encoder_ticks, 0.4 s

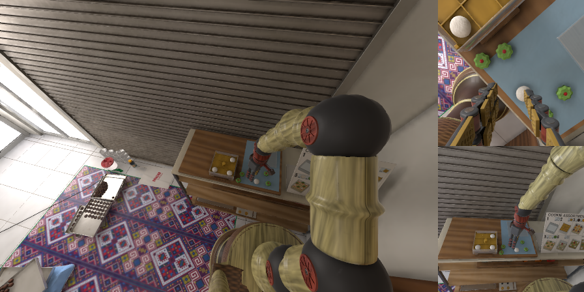R joints -10 5 40 111 0 26 -37, 429 57 114, -2 1 -100, 73 -69 -2, 39. Torso joints 301. Base. Camera 34 182 945, 56 9 -82, 15 -99 -1
1940,2100,2503,3308,2048,2344,1626,39,301,0,0,2048

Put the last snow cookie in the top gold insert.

2006,2126,2546,3312,2028,2263,1539,39,301,0,0,2048
